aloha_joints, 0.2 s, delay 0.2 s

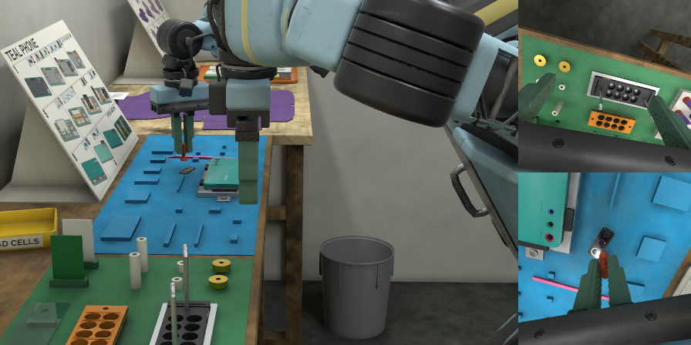R joints 125 57 -101 87 -87 84 -87, 556 -388 46, 0 0 -100, 89 45 0, 9. L joints 149 57 -101 126 110 -91 71, 396 238 182, 1 -1 -100, -4 100 -1, 110. Torso joints 367. Base. Camera 346 1180 477, 4 -95 -29, -100 -4 0
[2.593, 0.992, -1.757, 2.206, 1.923, -1.594, 1.232, 1.00, 2.176, 0.993, -1.757, 1.526, -1.520, 1.460, -1.516, 0.09, 0.367, 0.000, 0.000, 0.000]

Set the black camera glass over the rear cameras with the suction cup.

[2.593, 0.992, -1.757, 2.206, 1.923, -1.594, 1.232, 1.00, 2.156, 0.992, -1.761, 1.557, -1.525, 1.446, -1.483, 0.00, 0.367, 0.000, 0.000, 0.000]
